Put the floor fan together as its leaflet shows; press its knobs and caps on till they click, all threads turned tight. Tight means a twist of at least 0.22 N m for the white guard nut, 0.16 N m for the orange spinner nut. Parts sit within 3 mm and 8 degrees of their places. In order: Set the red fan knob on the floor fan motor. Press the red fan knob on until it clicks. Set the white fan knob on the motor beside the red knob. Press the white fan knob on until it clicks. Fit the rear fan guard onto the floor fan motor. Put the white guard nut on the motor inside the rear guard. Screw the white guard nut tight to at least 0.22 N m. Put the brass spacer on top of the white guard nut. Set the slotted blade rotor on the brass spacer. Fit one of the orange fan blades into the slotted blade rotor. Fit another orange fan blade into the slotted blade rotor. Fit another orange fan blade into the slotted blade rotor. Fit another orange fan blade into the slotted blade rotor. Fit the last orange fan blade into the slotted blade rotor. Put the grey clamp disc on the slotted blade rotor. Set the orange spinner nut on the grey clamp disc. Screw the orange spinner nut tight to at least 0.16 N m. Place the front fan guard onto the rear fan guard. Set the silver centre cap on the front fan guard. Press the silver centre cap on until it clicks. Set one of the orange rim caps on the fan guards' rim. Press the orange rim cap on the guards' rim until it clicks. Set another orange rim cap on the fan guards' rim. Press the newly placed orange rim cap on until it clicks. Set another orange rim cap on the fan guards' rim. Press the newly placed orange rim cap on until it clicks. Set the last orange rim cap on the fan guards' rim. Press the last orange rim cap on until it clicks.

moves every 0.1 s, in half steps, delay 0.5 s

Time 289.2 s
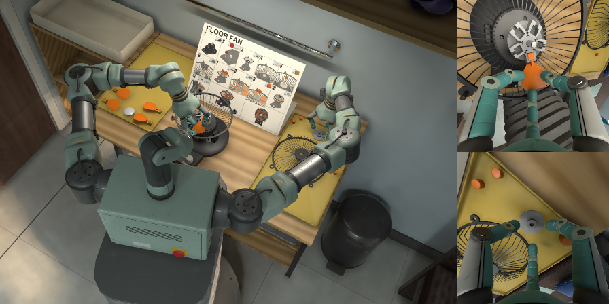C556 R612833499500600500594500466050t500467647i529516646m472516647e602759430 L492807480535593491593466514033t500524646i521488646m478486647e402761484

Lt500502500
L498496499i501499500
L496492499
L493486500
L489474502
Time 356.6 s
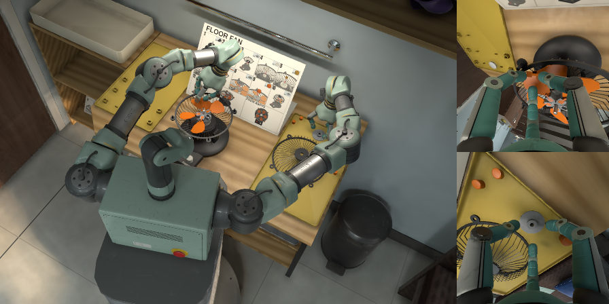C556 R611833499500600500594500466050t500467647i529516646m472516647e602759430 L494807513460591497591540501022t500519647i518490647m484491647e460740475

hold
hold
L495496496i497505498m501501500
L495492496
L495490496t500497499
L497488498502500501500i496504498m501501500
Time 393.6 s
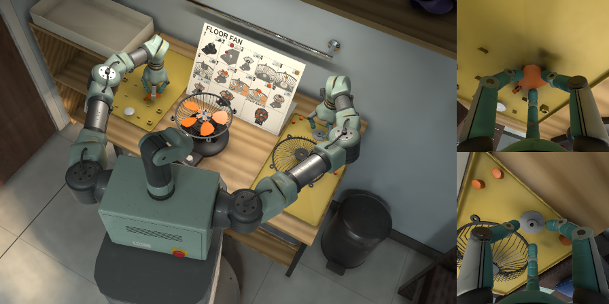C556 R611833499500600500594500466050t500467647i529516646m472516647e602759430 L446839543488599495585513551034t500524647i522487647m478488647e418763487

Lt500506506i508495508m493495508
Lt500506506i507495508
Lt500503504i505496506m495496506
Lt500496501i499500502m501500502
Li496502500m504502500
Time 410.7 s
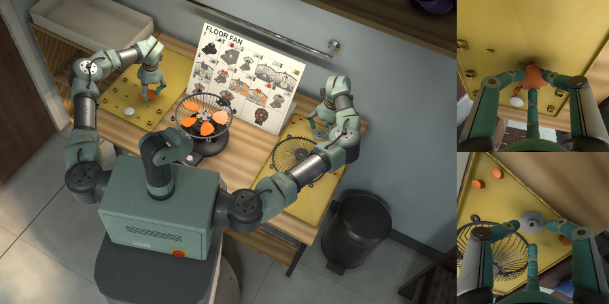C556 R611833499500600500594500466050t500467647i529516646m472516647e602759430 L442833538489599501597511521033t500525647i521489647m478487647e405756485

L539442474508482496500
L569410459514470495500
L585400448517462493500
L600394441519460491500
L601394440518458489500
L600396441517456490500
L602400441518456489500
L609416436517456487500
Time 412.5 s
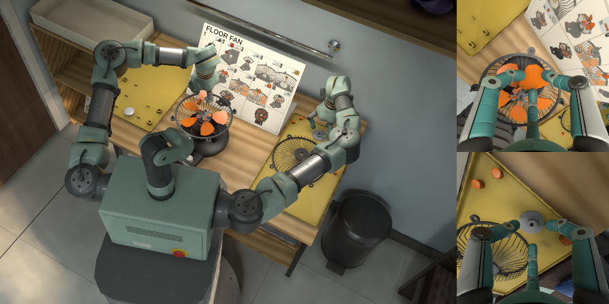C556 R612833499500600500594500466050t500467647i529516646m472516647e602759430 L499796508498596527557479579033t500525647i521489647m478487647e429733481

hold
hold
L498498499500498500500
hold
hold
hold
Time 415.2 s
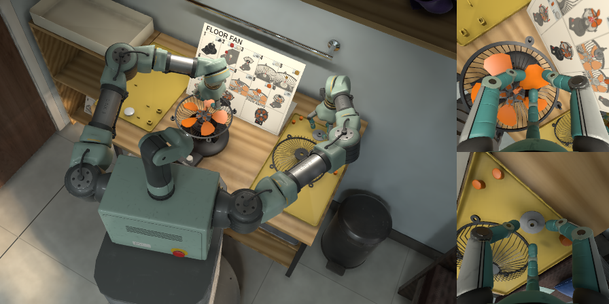C556 R611833499500600500594500466050t500467647i529516646m472516647e602759430 L503801506490594533550476583033t500526647i520489647m478488647e437735481

L499508504480500507500
hold
hold
hold
hold
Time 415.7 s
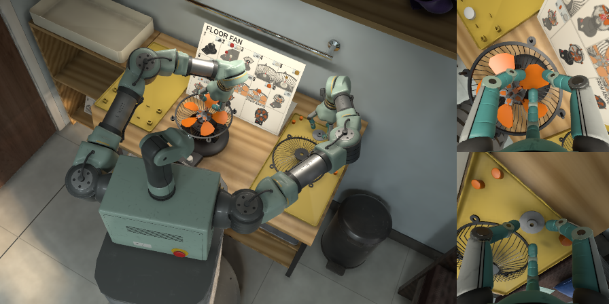C556 R611833499500600500594500466050t500467647i529516646m472516647e602759430 L504803506470592527550491586033t500526647i521490647m479488647e453733476

hold
L497502500493500502500
L499508502488500506500
L500510503488500506500
L501508498
L498506499
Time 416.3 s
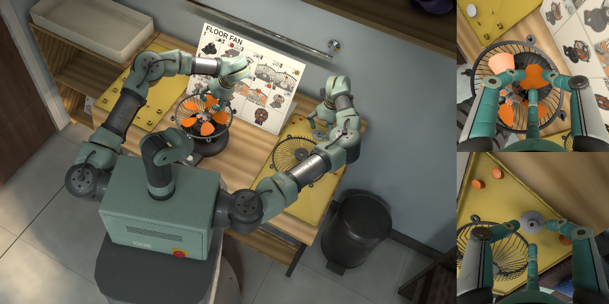C556 R611833499500600500594500466050t500467647i529516646m472516647e602759430 L504805507468592521551498586033t500526647i521490647m478488647e456735475

L497504498500502500500
L497502498501504498500
L500500497501508498500
L502500494501512498500
L506500492500518500500
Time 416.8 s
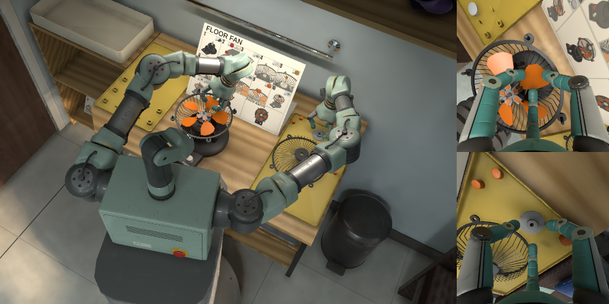C556 R611833499500600500594500466050t500467647i529516646m472516647e602759430 L505806507465593515550505586033t500526647i521490647m479488647e459737475

L507500490500524500500
L508500489500528500500
L509498487500530500500
L509498487502530501500
L508500486503530500500
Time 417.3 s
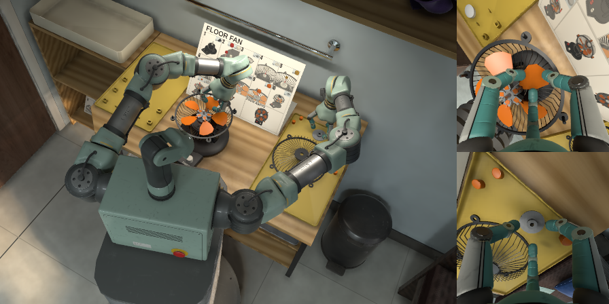C556 R611833499500600500594500466050t500467647i529516646m472516647e602759430 L505807507467593517555504583033t500526647i521489647m479488647e459737475

L507500488501528498500
L507500488501528498500
L505500489500524500500
L504498491502522501500
L501498491500518500500
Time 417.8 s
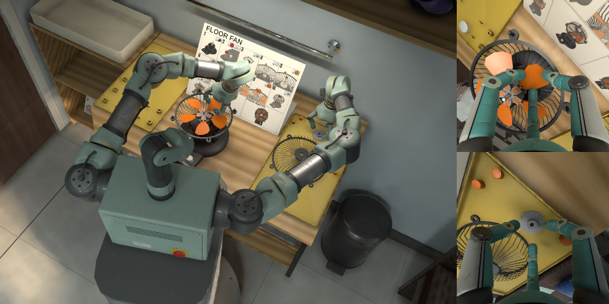C556 R611833499500600500594500466050t500467647i529516646m472516647e602759430 L508807505470593523571505570033t500526647i521489647m479488647e458736475

L500498493500514500500
L499498494501510498500
Le502510504
hold
L498500499
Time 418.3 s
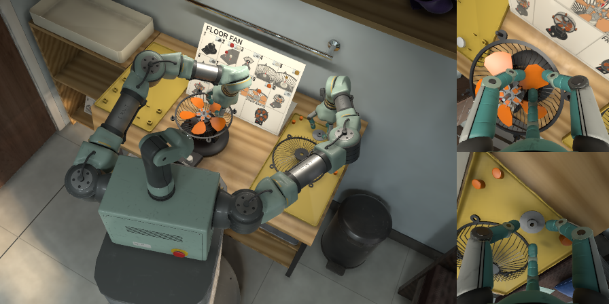C556 R611833499500600500594500466050t500467647i529516646m472516647e602759430 L510807503475593529583505556033t500525646i521489647m479488647e456734475

hold
hold
hold
hold
hold
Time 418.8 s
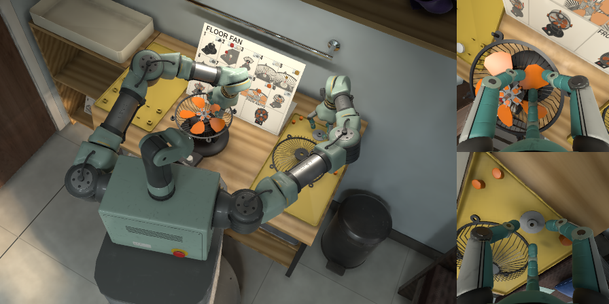C556 R611833499500600500594500466050t500467647i529516646m472516647e602759430 L510807502477593530586504551033t500525646i521489647m479488647e455734476

L498498496500502500500
L498498496500506500500
hold
Lt500487495
Lt500491497i488506495m511507495
Lt500498499i497501498m503502498
L500496497t500502500i503497500m498499500
L500494497t500503500i504496500m497498500
L500486493t500504500i505496500m496498500
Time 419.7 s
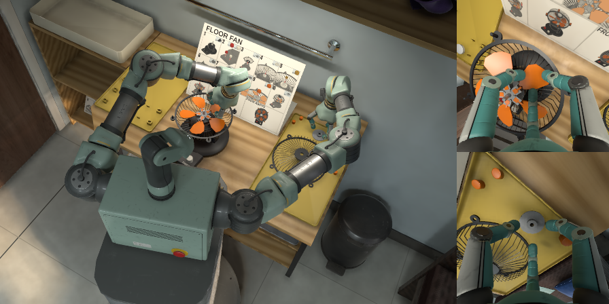C556 R611833499500600500594500466050t500467647i529516646m472516647e602759430 L510807502478593530587505549033t500525646i521489647m479488647e455734476

L501478491t500502500i503498500
L501466491i501500500m499499500
L499462494
L497464498
L497474498
hold
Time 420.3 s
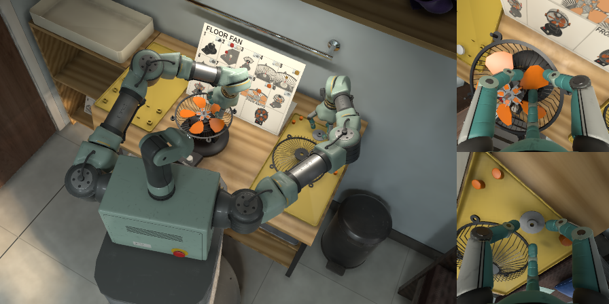C556 R611833499500600500594500466050t500467647i529516646m472516647e602759430 L510806502478593530587505549040t500528647i524486647m476486647e455734475

hold
hold
hold
hold
hold
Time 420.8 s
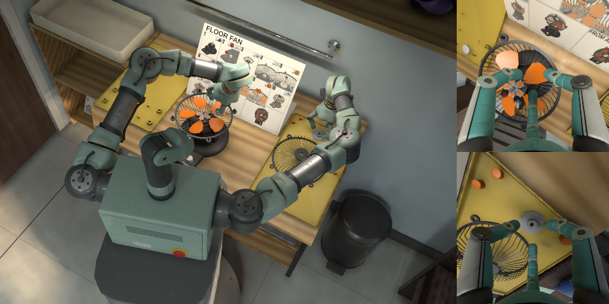C556 R611833499500600500594500466050t500467647i529516646m472516647e602759430 L511800501478593531587505549042t500529646i525486647m475485647e455730474

L482484487491508491500
L464470471481520481500
L434464447468536466500
L416474429459550455500
L406500422457558444500
L411526425461558442500
L432538443470548449500
L455536460480534463500
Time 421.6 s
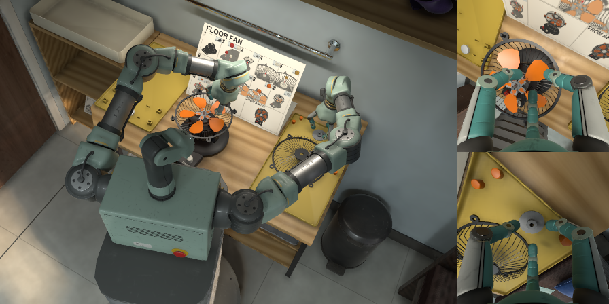C556 R612833499500600500594500466050t500467647i529516646m472516647e602759430 L509798499483595527589503545042t500529646i525486647m475485647e449728475

L478524476488520476500
L488514486494510488500
L493506493
L495500496498502499500
hold
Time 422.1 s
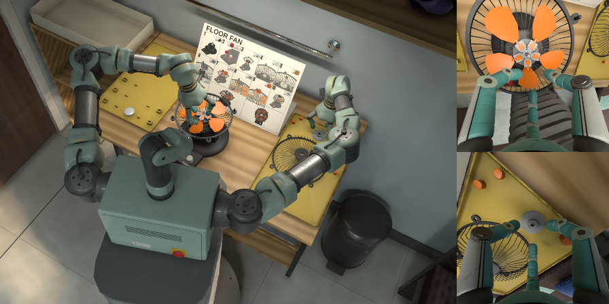C556 R611832499500600500594500466050t500467647i529516646m472516647e602759430 L493798484526597498596474510042t500529646i525486647m475485647e407743483

hold
hold
hold
hold
hold
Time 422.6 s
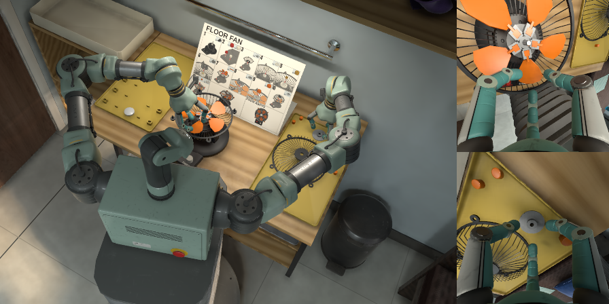C556 R611833499500600500594500466050t500467647i529516646m472516647e602759430 L490802480536593491593464502042t500529646i525486647m475485647e399750483

L497512498
L497526498
L497534498
L497526498
L497516498
L498510496
hold
L500508497500502500500t500496500i497501500m503502500
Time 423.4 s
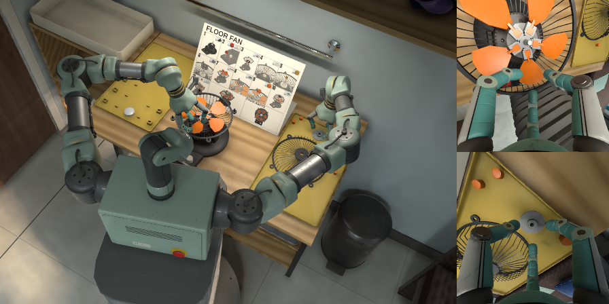C556 R611833499500600500594500466050t500467647i529516646m472516647e602759430 L490804480535593490593465502042t500529646i525486647m475485647e399752483

Lt500495500i496501500m503502500
L500506497498504499500t500495500m503502500
Lt500495500i497501501m504502500
Lt500495500i497501501
Lt500495500i498502501m503502501
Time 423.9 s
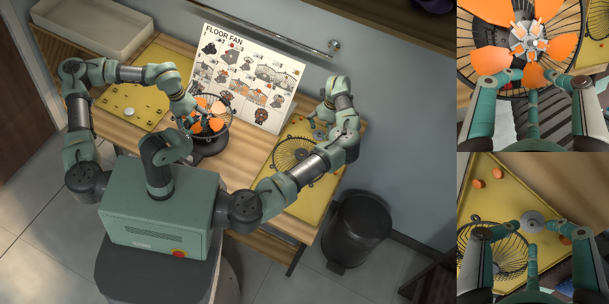C556 R611832499500600500594500466050t500467647i529516646m472516647e602759430 L490807480536593491593464502040t500529646i524487646m476486646e398754483

L498500496500500500500t500500499i497502501m504502501
Lt500500499i496503500m504502500
Li496503500m505503499
L498500496499496502500t500499500i496502500m505503500
L502498494497490500500t500499500i496502500m505503500
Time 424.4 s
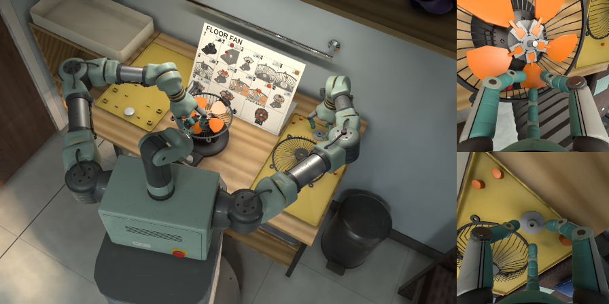C556 R611833499500600500594500466050t500467647i529516646m472516647e602759430 L490808480536593490593464501028t500522647i518489646m481489646e399754483

L503498492498486499500i496502500m504502500
L505498494500486500500i496502500m505503499
Li496502500m505503499
L500498497500496500500t500497499i509495500m493496500
Lt500505499i519489499m484490500
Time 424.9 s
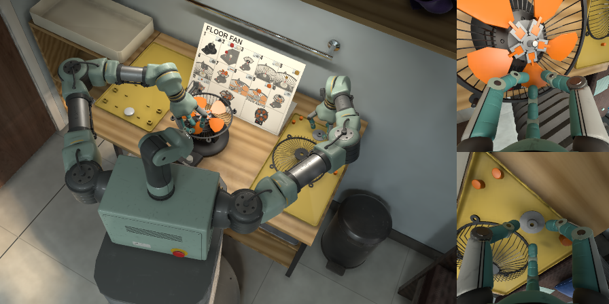C556 R611833499500600500594500466050t500467647i529516646m472516647e602759430 L490808480536593490593464501021t500524647i513493646m486492647e399754483

Lt500506499i522488499
L498498499t500507500i519489500
Lt500502500i513492500m493496501
Lm493497502
Li507497501m493497502
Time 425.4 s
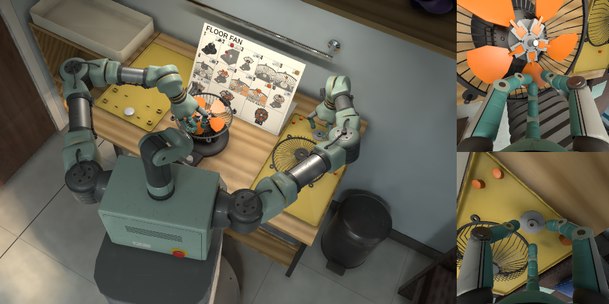C556 R611833499500600500594500466050t500467647i529516646m472516647e602759430 L491808480536593493593465509013t500523647i509495646m492495646e399754484

Li505498502m492497503
Li504499502m491497502
Li503500502m490497503
Li502501502m490496503
Li501502502m490496503
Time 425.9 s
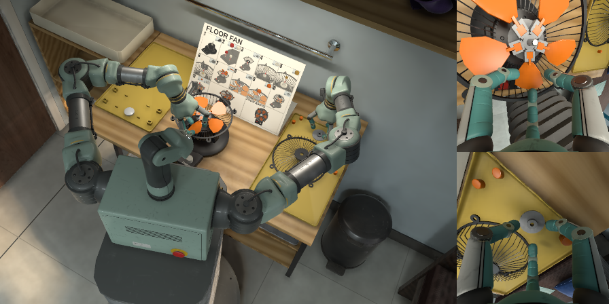C556 R611832499500600500594500466050t500467647i529516646m472516647e602759430 L491808480536593493593464509042t500529646i529482645m480487645e399754484

Lm490495503
Li500502501
Li499502500
Li498503500m491494503
L496498495i498503499
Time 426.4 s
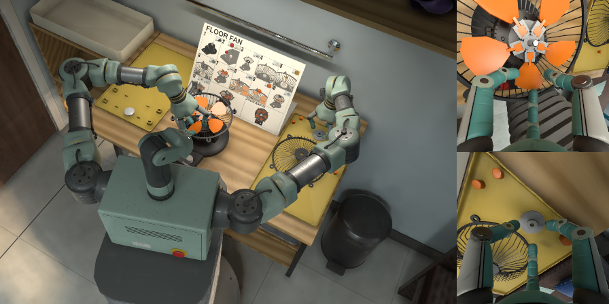C556 R611833499500600500594500466050t500467647i529516646m472516647e602759430 L491808480536593493593465509043t500529646i529482647m477487645e399754484

L494490495i498503499m490494503
L491482496i498502499
L488476496m492494502
L487474498i499499499
L488478499i499499500m497496501
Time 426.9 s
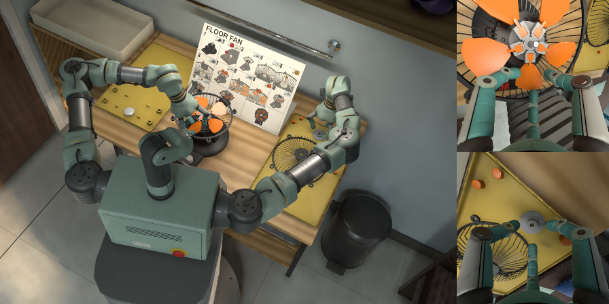C556 R611833499500600500594500466050t500467647i529516646m472516647e602759430 L491808480536593493593464509043t500529646i527485648m476487646e399754484

L492482501m503501499
L496490499m507504498
hold
hold
Lm502502499
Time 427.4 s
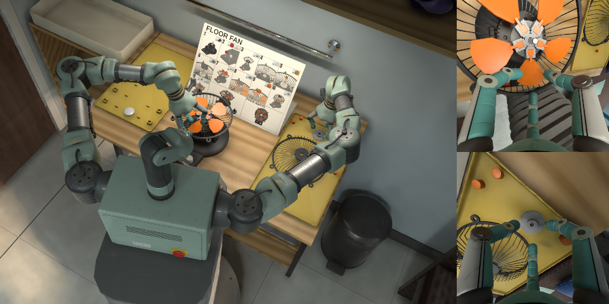C556 R611833499500600500594500466050t500467647i529516646m472516647e602759430 L489804480536593493593464509047t500529646i525486646m468482649e398752483

hold
hold
hold
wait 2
L497504500500514500500
L498510503500528500500
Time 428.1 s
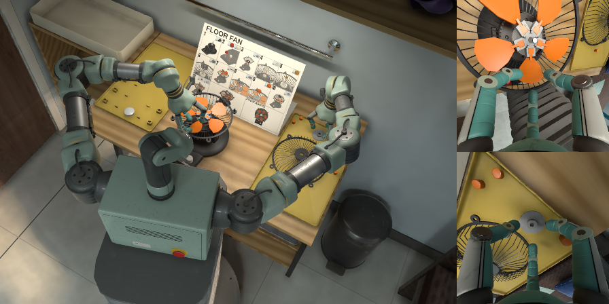C556 R611833499500600500594500466050t500467647i529516646m472516647e602759430 L489803480536593493593464509042t500529646i525486647m475486646e397751483

L498516506500530500500
L498518503500520500500
L497518500
L497518498
L497512498
L498508499
hold
L500506497t500497500i496501500m503501500
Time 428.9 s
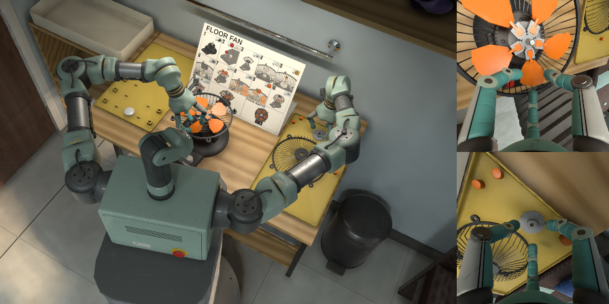C556 R611833499500600500594500466050t500467647i529516646m472516647e602759430 L489805481535593487593465495042t500529646i525486647m475486646e398753483

L500506497500502500500t500496500i496502500m504502500
Lt500496500
Lt500496500i497501500m504502500
L498500496498502499500t500496500i497502500m504502500
Lt500496500i497502500
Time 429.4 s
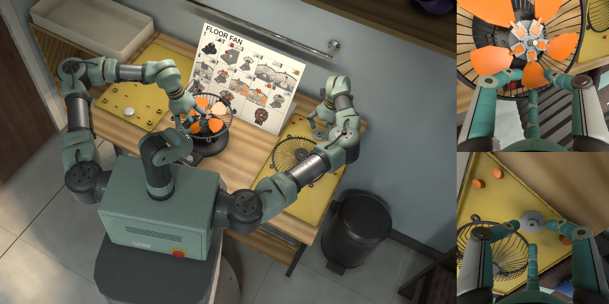C556 R611832499500600500594500466050t500467647i529516646m472516647e602759430 L489807481534593488593465494041t500529646i524487646m475486646e398754483

Lt500496500m504502500
Lt500501500i497502500m504502500
L497500498500498500500i497502501
L501500496500492500500m504502501
L502498494500486500500i497501501
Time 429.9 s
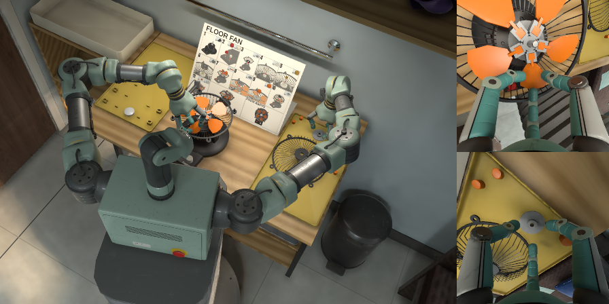C556 R611833499500600500594500466050t500467647i529516646m472516647e602759430 L489808481534593488593465493029t500523646i518489646m480489646e398754483

L506498492498482499500i496502500m504502500
L506498492498482499500i495502500m505503500
L507498493500482500500i495502500m505503500
L505498494500484500500i496502500m505503500
L504498495i496502500m506503499
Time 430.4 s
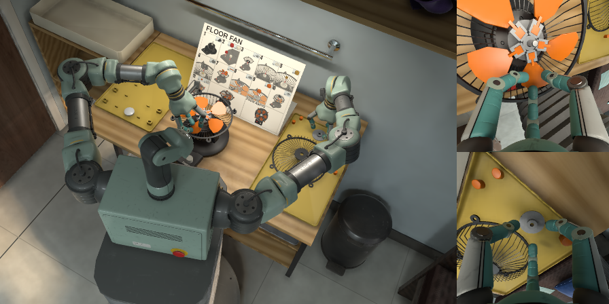C556 R611833499500600500594500466050t500467647i529516646m472516647e602759430 L489808481535593488593464494023t500525647i514492646m485492647e398754483

L501498496500494500500t500496500i508495500m494497500
Lt500503500i521488500m483490500
Lt500504500i523487499
Lt500506499i521489498
Lt500503500i515492499m493496500
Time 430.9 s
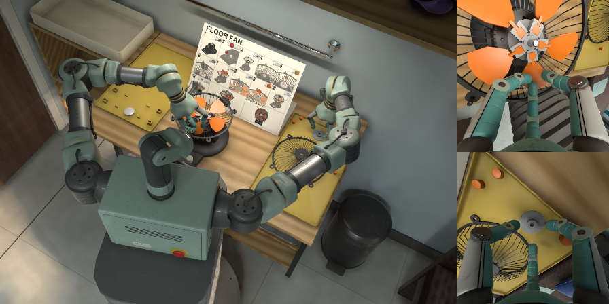C556 R611833499500600500594500466050t500467647i529516646m472516647e602759430 L491808480536593492593464507014t500525647i509495647m491495647e399755483

Lt500501500m493497501
Li508496501m492497501
L497500500t500499500i506497502m492497502
L494498501i504498502m492496502
L493490500i503499502m491496502
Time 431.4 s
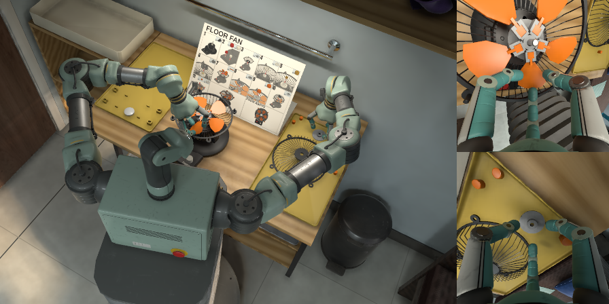C556 R611833499500600500594500466050t500467647i529516646m472516647e602759430 L491808480536593493593465509037t500528647i525485645m481488646e399755484

L490482500i499501502m492496502
L488474499i496503501
L487472498i493504500
L488476499i493504500m502500500
L493484500m505502500
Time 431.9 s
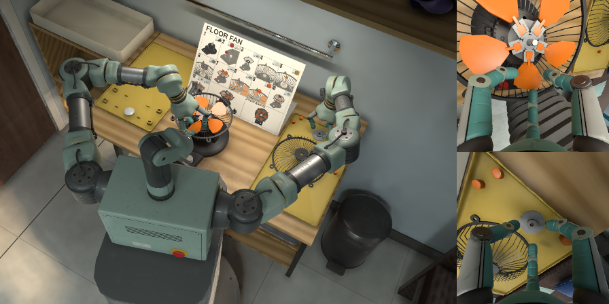C556 R611833499500600500594500466050t500467647i529516646m472516647e602759430 L491808480536593493593465509045t500529647i532481645m477487645e399754484

Lm505502499
hold
L497496498
hold
hold
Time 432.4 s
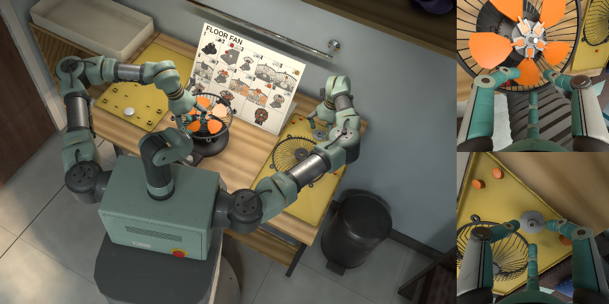C556 R611833499500600500594500466050t500467647i529516646m472516647e602759430 L489803480536593493593465509047t500528647i527484647m470484647e397752483

hold
L498498499
hold
hold
hold
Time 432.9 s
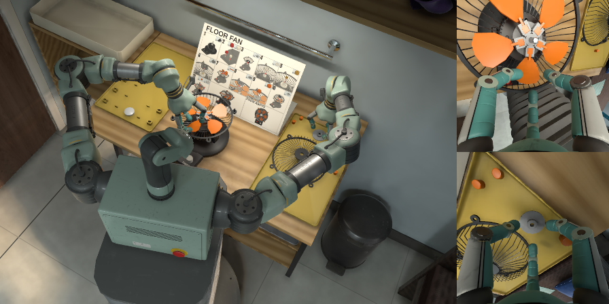C556 R611833499500600500594500466050t500467647i529516646m472516647e602759430 L489802480536593493593465509041t500528647i525486647m475485646e397751483

L495504504500522500500
L491508509500540500500
L492514511500546500500
L491516509500536500500
L495518504500522500500
L497518500
L498516499
L498512499
hold
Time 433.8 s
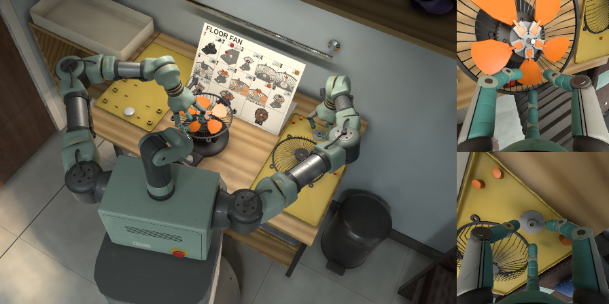C556 R611833499500600500594500466050t500467647i529516646m472516647e602759430 L488804481534593486593465492041t500528647i525486647m475485646e398752483

Lt500496500i497502500m503501501
Lt500495500i496502500m503502501
L498506496498502499500t500495500m504502500
L498504496t500495500i497501501m505502500
Lt500495500i497501501m505503500
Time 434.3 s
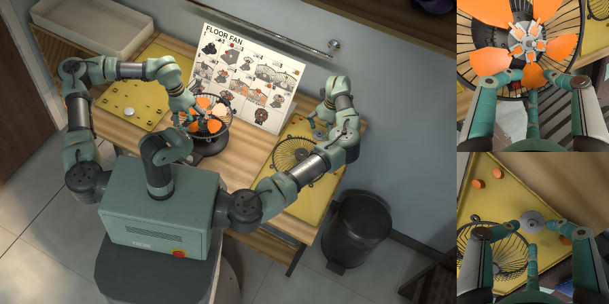C556 R611832499500600500594500466050t500467647i529516646m472516647e602759430 L488807482533593484592465483040t500528647i523487647m475486646e398754483

Lt500495500i497501501m504502500
Lt500495500i496502500m505503500
Lt500495500i496502500m505503500
L500498497500498500500t500495500i496502500
L501498496500490500500t500495500i496502500m505503500
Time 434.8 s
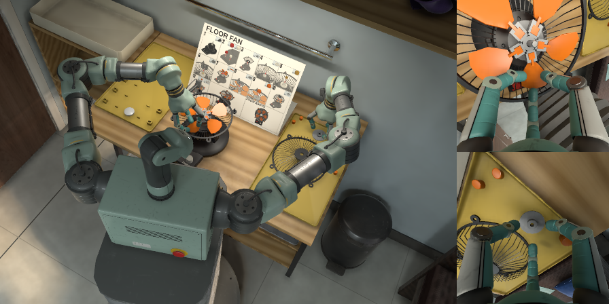C556 R611833499500600500594500466050t500467647i529516646m472516647e602759430 L488808482533593483592465482028t500523647i518490646m480489646e398754483

L504498491500484500500t500495500i496502500m505503500
L507498490500478500500t500495500i496502500m505503500
L507496490500478500500t500495500i496502500m505503500
L509496491500478500500t500495500i496502500m505503500
L509496491500478500500t500495500i496502500m505503500
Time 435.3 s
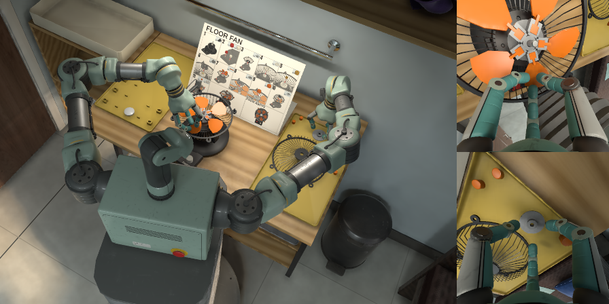C556 R611833499500600500594500466050t500467647i529516646m472516647e602759430 L487808482533593483592464483014t500515647i513493646m486492647e398754483

L509498491500478500500t500495498i494503497m507504496
L507498493501480498500t500492496i491505495m510506494
L505498494501486498500t500494497i494504497m507504496
hold
Lt500501499i500500498m501501498
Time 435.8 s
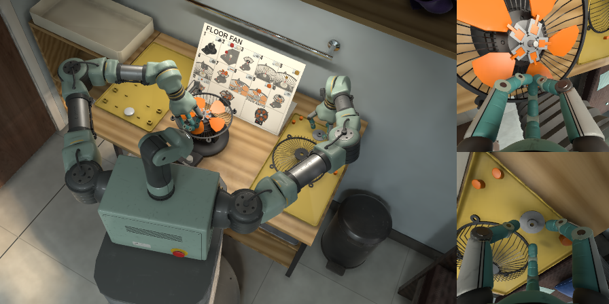C556 R611833499500600500594500466050t500467647i529516646m472516647e602759430 L489808481535593488594465496001t500508647i508496647m493496648e399755483

Lt500513500i510494499m490495499
Lt500521499i517490499m483491499
Lt500519500i516491501m483490500
Li512493501
Lt500506500i509495501
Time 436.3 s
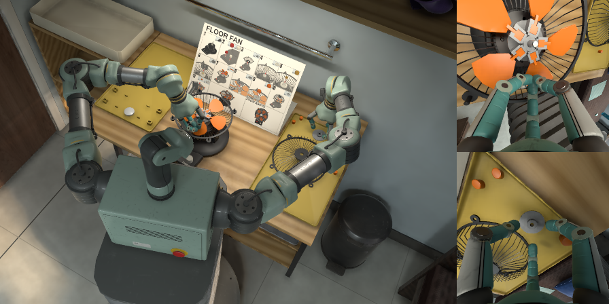C556 R611833499500600500594500466050t500467647i529516646m472516647e602759430 L491808480536593493593464509000t500507647i507496647m494496648e399755484

L497500498t500502500i508496501m495497501
Lt500500499m495497501
L497500498t500499500i506497501m495497501
L494496498i506498501m494496501
L491490499i505498501
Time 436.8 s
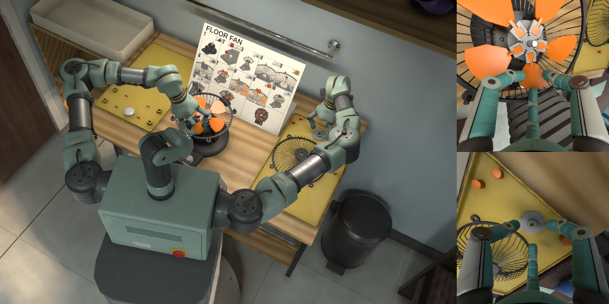C556 R611833499500600500594500466050t500467647i529516646m472516647e602759430 L491808480536593493593464508034t500527647i521488646m479488646e399755484

L488482499m494496502
L488474499i500500501
L488472499i497502500
L490476500i496502500m501501500
L493484500m503502499
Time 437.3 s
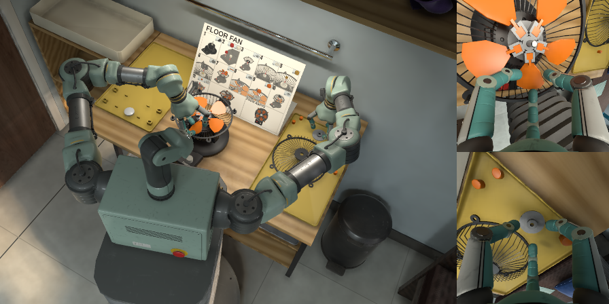C556 R611833499500600500594500466050t500467647i529516646m472516647e602759430 L491808480536593493593464508040t500529647i526485646m477487646e399755484

Li498501499
hold
hold
hold
hold
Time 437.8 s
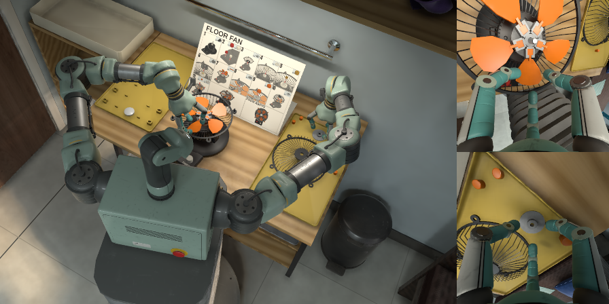C556 R611833499500600500594500466050t500467647i529516646m472516647e602759430 L489803480536593493593464508045t500528647i527485647m472484648e397752483

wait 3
L497496498494498501500t500509500i508495500m493496500
L495494496490494500500t500515500i513492500m487493500
L494494495483492500500i512493500
L494494495481490499500
L495494494478490499500
L495492494478488499500t500501500m499499500
L495494494478488499500
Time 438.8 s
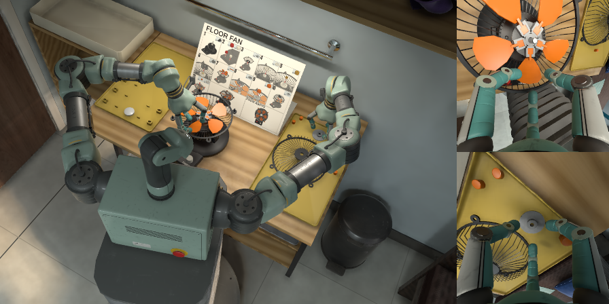C556 R611833499500600500594500466050t500467647i529516646m472516647e602759430 L489803480536593491593465510049t500533647i528484646m472484647e397751483

L494494495478488499500
L494494495481490499500
L494496495484492498500
L495506496
L498516496
